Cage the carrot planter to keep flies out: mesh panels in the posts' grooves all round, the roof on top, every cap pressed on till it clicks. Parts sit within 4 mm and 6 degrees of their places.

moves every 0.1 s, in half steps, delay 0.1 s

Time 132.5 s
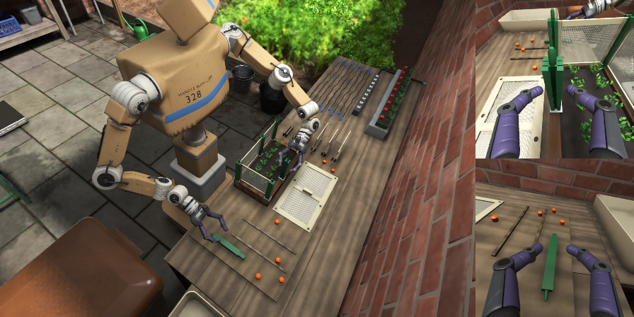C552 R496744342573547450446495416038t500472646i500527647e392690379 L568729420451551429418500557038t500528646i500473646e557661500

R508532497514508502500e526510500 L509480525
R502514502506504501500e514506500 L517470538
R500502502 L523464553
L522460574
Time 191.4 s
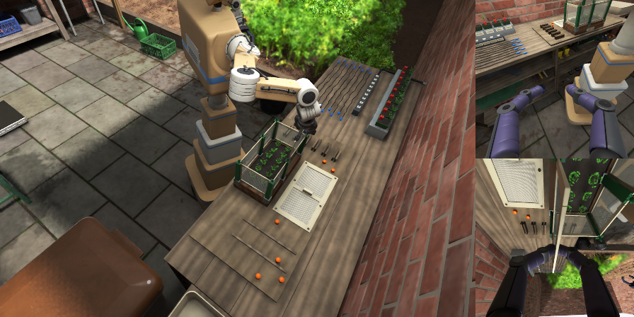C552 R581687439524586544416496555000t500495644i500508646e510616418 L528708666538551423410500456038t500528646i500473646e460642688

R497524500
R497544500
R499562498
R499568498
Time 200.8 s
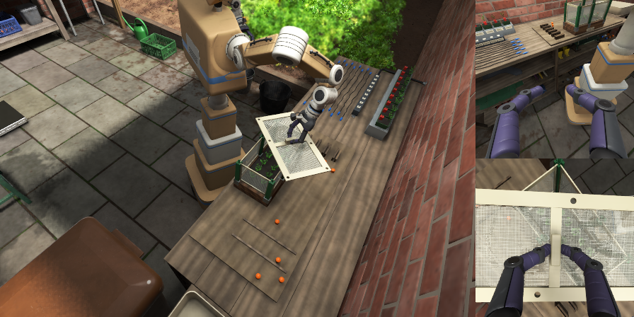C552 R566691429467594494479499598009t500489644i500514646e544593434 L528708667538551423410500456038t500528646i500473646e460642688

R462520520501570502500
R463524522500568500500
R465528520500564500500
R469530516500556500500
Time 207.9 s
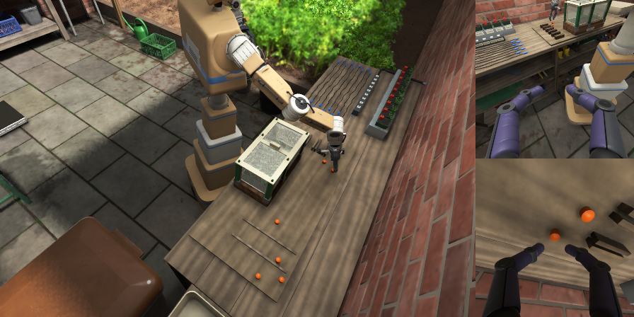C552 R641755441533594493521500598033t500475646i500524646e568665450 L528708667538551423410500456038t500528646i500473646e460642688

R498532501500500497500t500502500i500499500
R496524501t500505499i500492498
R494512500t500505500i500496500
Rt500504500
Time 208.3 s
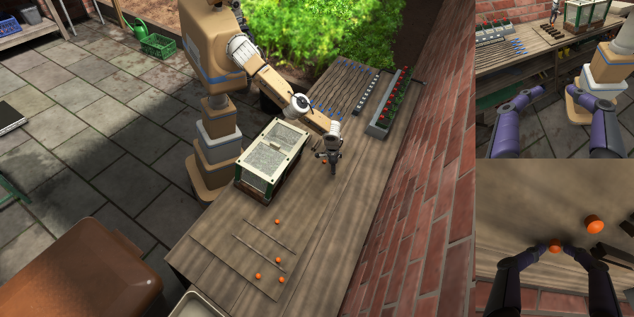C552 R641761441534594493521499598022t500480645i500519645e570667455 L528708667538551423410500456038t500528646i500473646e460642688

R497496500t500504500i500498501
Rt500504501i500497501
Rt500504500i500496500
Rt500501500i500498500
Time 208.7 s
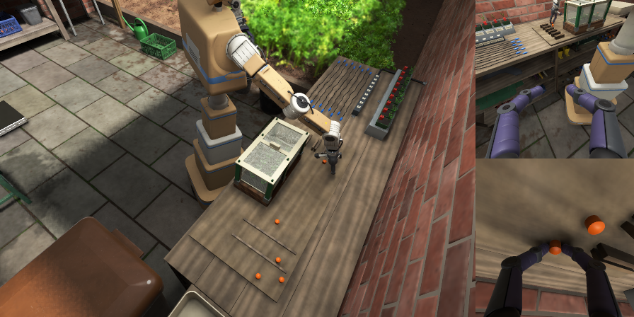C552 R641761441534594493521500598017t500484647i500518647e570667456 L527708667538551423410500456038t500528646i500473646e460642688

Rt500505497i500490496
Rt500511495i500483493
Ri500483492
Rt500506498i500491497
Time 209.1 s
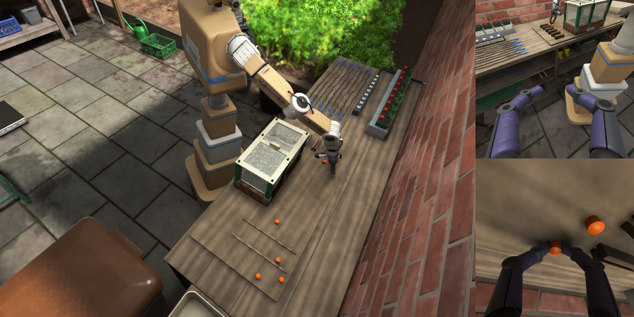C552 R641761441534594493521500598014t500485645i500515646e570667456 L528708667538551423410500456038t500528646i500473646e460642688

Rt500504499i500493498
R494494500t500505498
Rt500505498
hold
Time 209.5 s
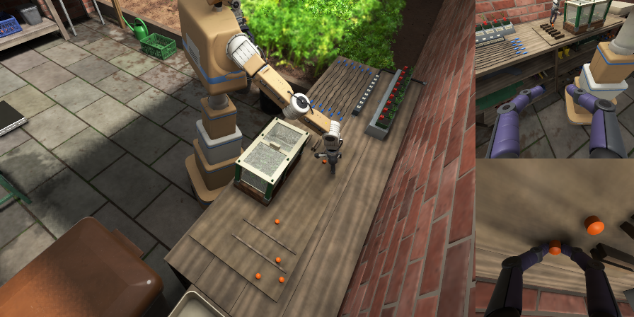C552 R641761441534594493521500598015t500484645i500516646e569667455 L528708667538551423410500456038t500528646i500473646e460642688

hold
R497484503
R497468503
R494448500
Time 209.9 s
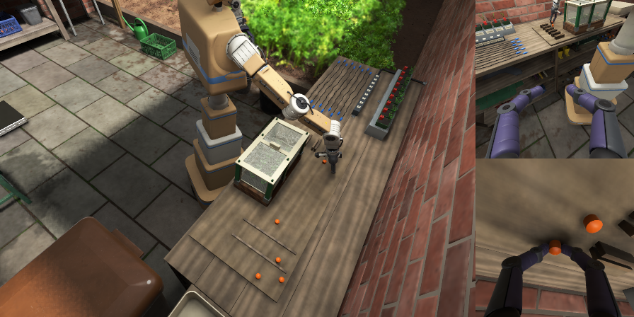C552 R641758441534594493521500598015t500484645i500516646e568666452 L528708667538551423410500456038t500528646i500473646e460642688

R494430500
R489408502500496500500i500491497
R481392506501492502500t500507497i500489496
R468386512501486502500t500508497i500487495
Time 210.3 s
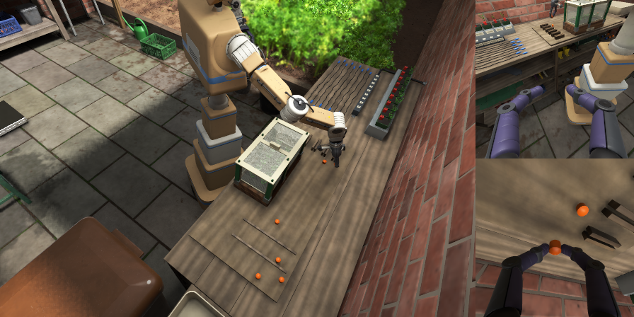C552 R639743441535594493520500598015t500484645i500516646e564661443 L528708666538551423410500456038t500528646i500473646e460642688

R456386517500478500500t500510496i500485494
R441392520500472500500t500511496i500483493
R429398525501466502500t500512495i500482492
R419412531501460502500
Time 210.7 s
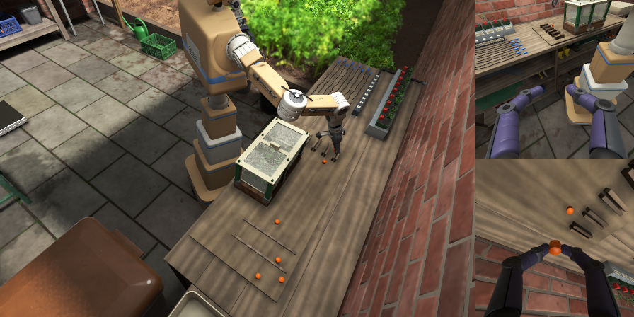C552 R628718446536593499500501600014t500485645i500515646e554639428 L528708666538551423410500456038t500528646i500473646e460642688

R410422536501456502500t500513495i500481492e449356475
R399436543503452503500
R394448542503450503500
R398466538503450503500
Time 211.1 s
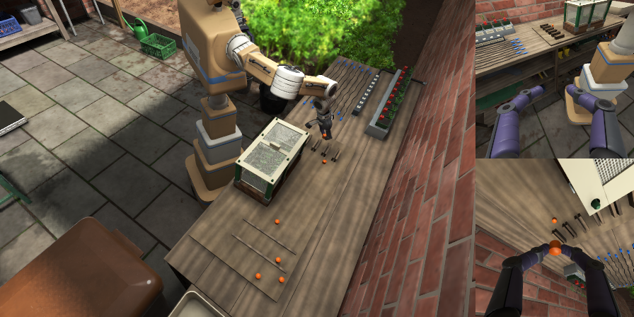C552 R608705454533594510468502595013t500485645i500515646e542612424 L527708667538551423410500456038t500528646i500473646e460642688

R414482532504456502500
R442498522504470502500
R468508512501484502500
R487508506501492502500t500510496i500484494
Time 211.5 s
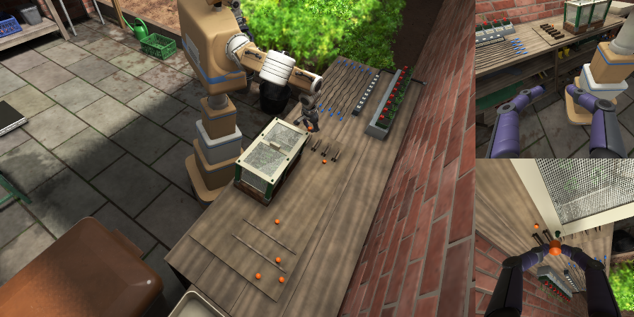C552 R596703460530594518448500585013t500485645i500515646e536605424 L527708667538551423410500456038t500528646i500473646e460642688

Rt500506498i500490497
Rt500505499i500492498
Rt500505498
hold
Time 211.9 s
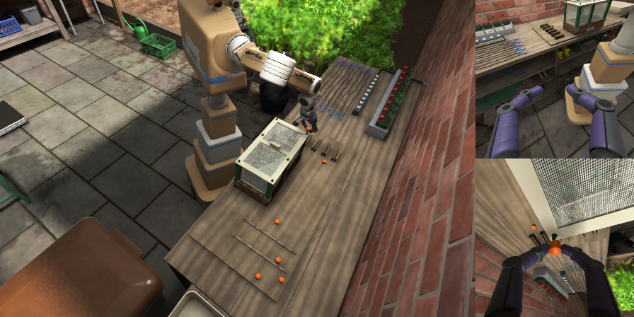C552 R595704460529594519446500584015t500485646i500516646e536605424 L528708666538551423410500456038t500528646i500473646e460642688

Ri500491497
R499500498
R500500497
hold
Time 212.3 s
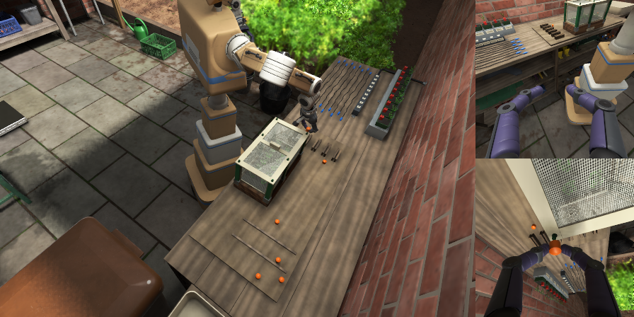C552 R595705460529594519446500584015t500485645i500516646e536605424 L527708667538551423410500456038t500528646i500473646e460642688

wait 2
R499500498
R497506497502500499500
R497508497503500500500
R497508497
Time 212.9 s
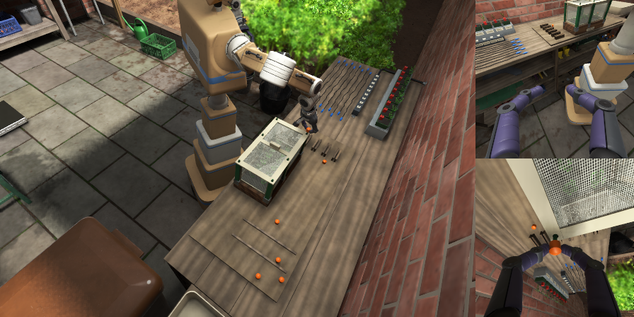C552 R595706460529594519446499584015t500485645i500516646e536606424 L528708667538551423410500456038t500528646i500473646e460642688

R499510498
R499510498
R497508500
R497508500
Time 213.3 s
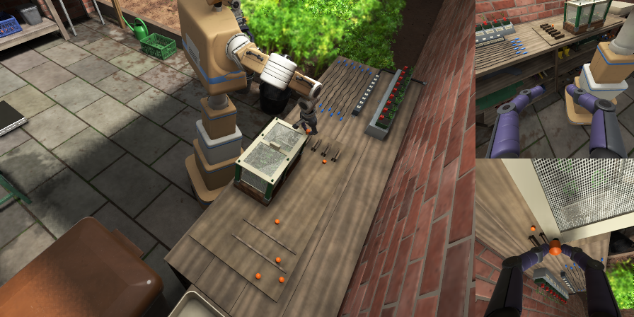C552 R595708459529594520446498584015t500485645i500516646e537608424 L528708667538551423410500456038t500528646i500473646e460642688

R497508500
R497510497
hold
R497498500t500507498i500490497
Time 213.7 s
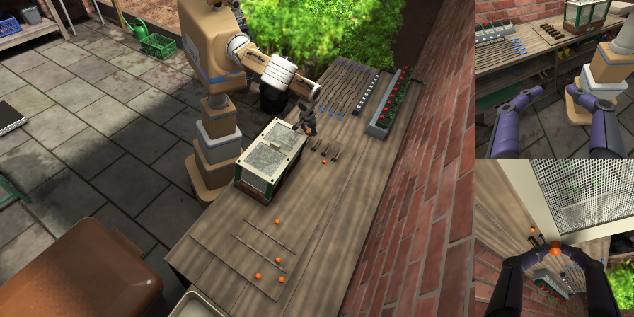C552 R595710460529594520446498584014t500485645i500515646e538609424 L527708667538551423410500456038t500528646i500473646e460642688

Ri500489496
R499498498
hold
hold
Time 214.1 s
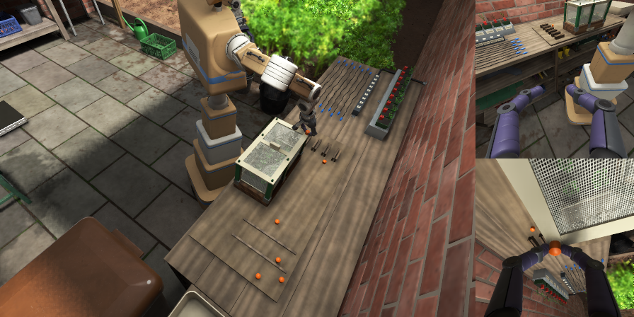C552 R595709460529594520446498584014t500485646i500515646e538608424 L528708666538551423410500456038t500528646i500473646e460642688

hold
Rt500506498i500491497
Rt500502499i500497499
Rt500499500i500501500
Rt500497500i500503500
Rt500495500i500505500
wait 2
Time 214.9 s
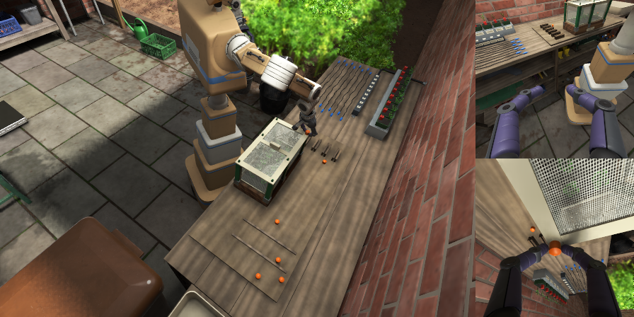C552 R595710460529594520446499584021t500481646i500519646e538608424 L528708667538551423410500456038t500528646i500473646e460642688

Ri500503500
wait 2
Ri500500501
Ri500499500
R499494498
R497482497
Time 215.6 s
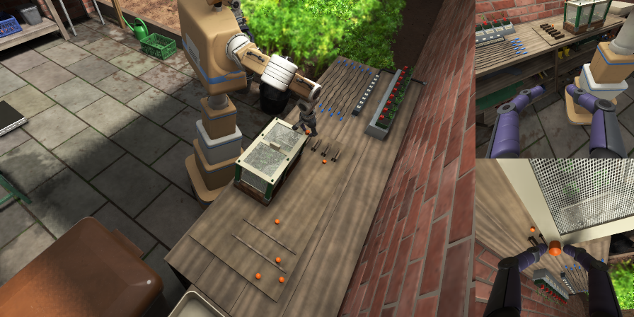C552 R595709460529594520446498584026t500479646i500521646e538608424 L527708667538551423410500456038t500528646i500473646e460642688

R496470498t500504500i500496500
R494468502
R495474504t500504500
R496486501t500504500i500496500
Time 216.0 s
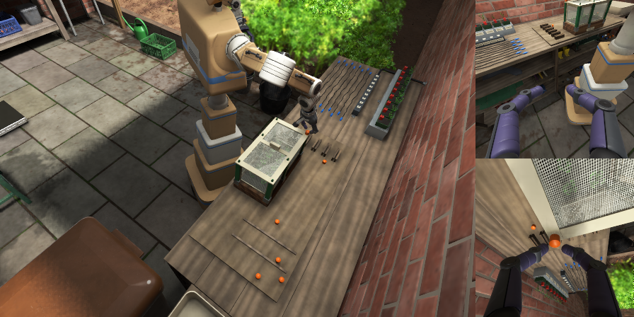C552 R595704460529594520446499584019t500483646i500518646e535605424 L527708667538551423410500456038t500528646i500473646e460642688

Rt500504500i500496500
Rt500504500i500496500
R499498498t500504500i500496500
Rt500504500i500496500
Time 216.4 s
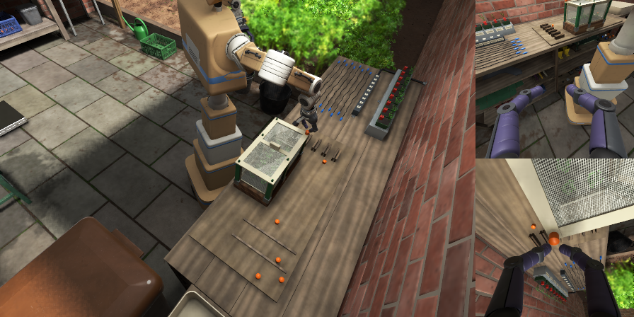C552 R595703460529594520446499584010t500488646i500514646e535605424 L528708667538551423410500456038t500528646i500473646e460642688

Rt500504500i500496500
Rt500504500i500496500
Rt500504500i500496500
R497504500t500504500i500496500
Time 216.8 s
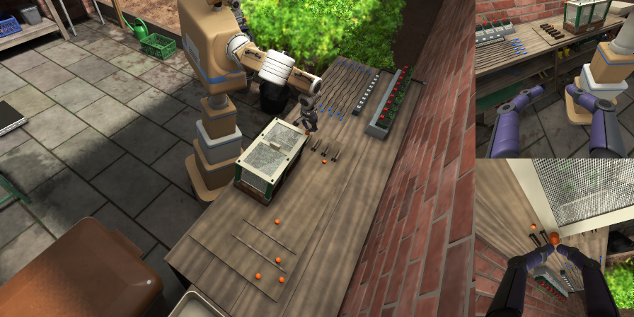C552 R595703460529594520446499584000t500493646i500509646e535605424 L528708667538551423410500456038t500528646i500473646e460642688

R497510500i500496500
R499514498i500495500
R496516498t500505497i500492496
R496522498
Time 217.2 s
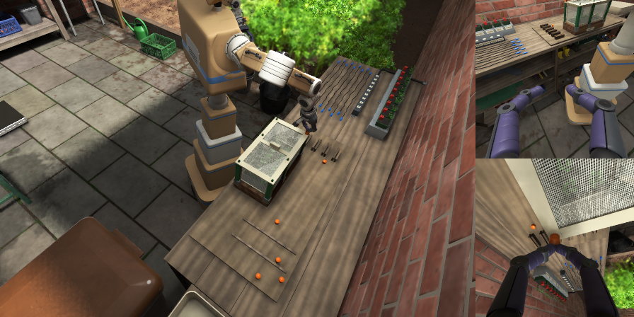C552 R595705460529594520446499584000t500493646i500508647e535605424 L527708667538551423410500456038t500528646i500473646e460642688

R499526498
R499524498t500506498
R496522498
R496510498
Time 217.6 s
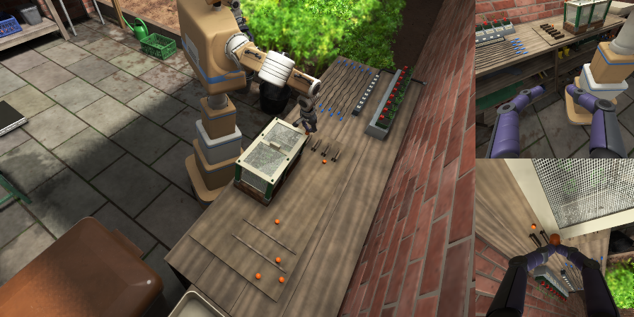C552 R595705460530593520446500584000t500494645i500509645e536606424 L527708667538551423410500456038t500528646i500473646e461642688

R496496498t500505499i500491498
R497486500t500501499i500495498
R497478500t500494500i500503500
Rt500490501i500508501
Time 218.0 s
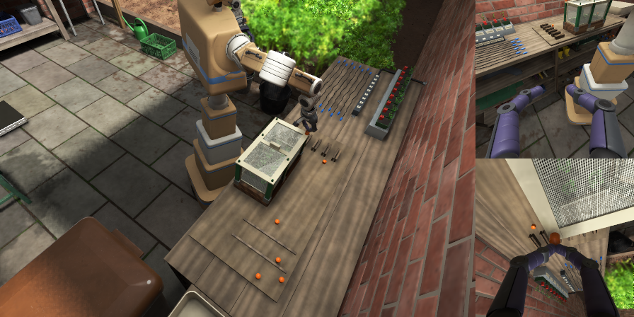C552 R595703460529594520446499584000t500493645i500508645e535604424 L528708666538551423410500456038t500528646i500473646e460642688

Rt500491501i500508501
R497496500i500506501
hold
R499496498t500495500i500506500
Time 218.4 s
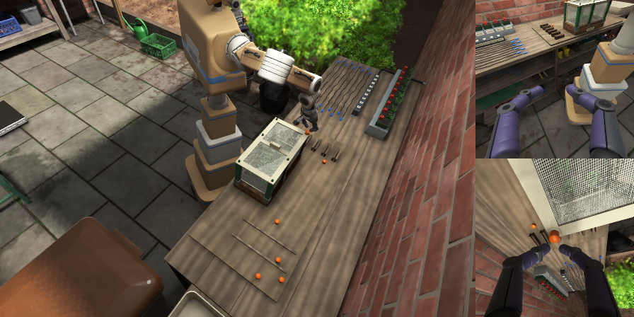C552 R595702460529594520446499584015t500484646i500515647e534604425 L527708667538551423410500456038t500528646i500473646e460642688

R497486500t500490500i500510500
R500476497t500491500
R521478490503502497500
R544492483505504496500
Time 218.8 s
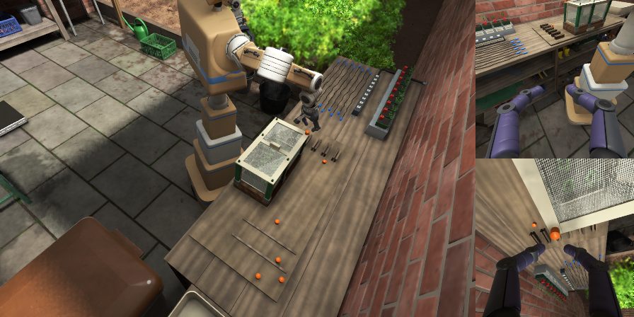C552 R597699459529593520447498585033t500475646i500524647e534603425 L527708667538551423410500456038t500528646i500473646e460642688

R567520473506506495500
R580548467506506495500
R581570469505506496500
R578586474502506496500
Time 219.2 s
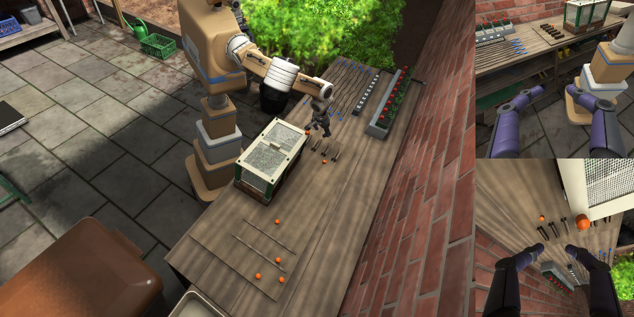C552 R611705454532592523449496586034t500474646i500525647e540610424 L528708667538551423410500456038t500528646i500473646e460642688

R568596483
R559602491497500500500
R549606502494498502500
R542606511491496502500
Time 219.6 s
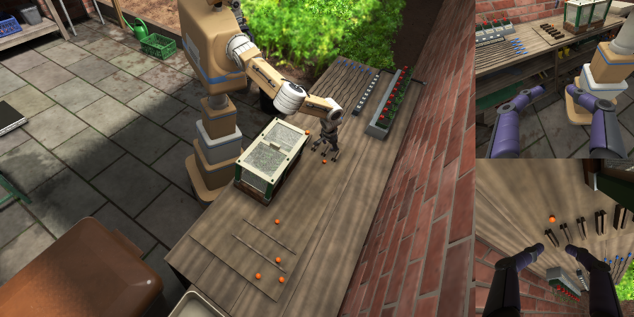C552 R625726451532592523450496587034t500474646i500525647e552634426 L528708666538551423410500456038t500528646i500473646e460642688

R533600519490494504500
R524584521491494502500
R514558517493496501500
R505536509494498500500
